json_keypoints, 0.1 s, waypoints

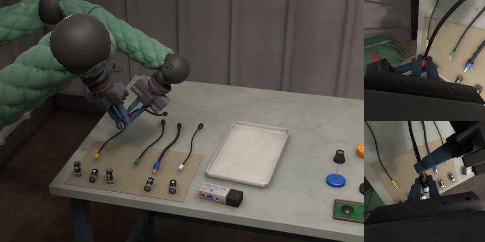R 573 -284 956, 36 -18 -91, 44 -83 34, 19. L 608 -273 957, -50 44 -75, 37 -67 -64, 13. Camera -256 -1622 1847, 54 68 -50, 78 -62 -1
{"right": {"points": [529.7, -262.5, 1066.0, 564.9, -267.9, 949.8, 581.9, -300.4, 963.0]}, "left": {"points": [668.5, -325.5, 1046.9, 614.1, -284.1, 946.9, 602.1, -262.1, 967.9]}}

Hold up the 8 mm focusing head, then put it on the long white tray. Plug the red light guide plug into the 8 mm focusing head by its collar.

{"right": {"points": [533.1, -262.2, 1065.7, 574.0, -274.6, 953.1, 582.8, -291.3, 959.9]}, "left": {"points": [667.4, -325.9, 1046.9, 609.5, -280.9, 951.4, 602.2, -267.4, 964.3]}}
